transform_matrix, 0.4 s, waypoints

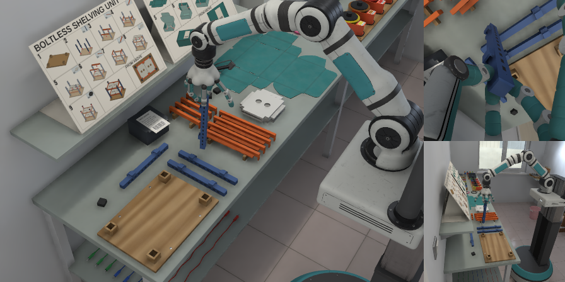R 691 6 285, 1 0 -100, -2 100 0, 11, tips 0 -13 144, 93 -30 143, 10 14 146, -7 6 142, -93 -30 143. Base. Camera -103 1121 1417, 40 -59 -70, -82 -57 1
matrix: -1.000 -0.018 0.007 0.691 -0.018 1.000 0.004 0.006 -0.007 0.004 -1.000 0.285; gripper: 0.011; thumb: 0.000 -0.013 0.144; index: 0.093 -0.030 0.143; middle: 0.010 0.014 0.146; ring: -0.007 0.006 0.142; little: -0.093 -0.030 0.143
base: 0.000 0.000 0.000

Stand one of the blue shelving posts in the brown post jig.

matrix: -0.873 -0.487 0.003 0.635 -0.487 0.873 0.000 0.077 -0.002 -0.002 -1.000 0.334; gripper: 0.000; thumb: 0.000 0.009 0.128; index: 0.090 -0.030 0.144; middle: -0.005 -0.008 0.129; ring: 0.005 -0.005 0.131; little: -0.090 -0.030 0.144
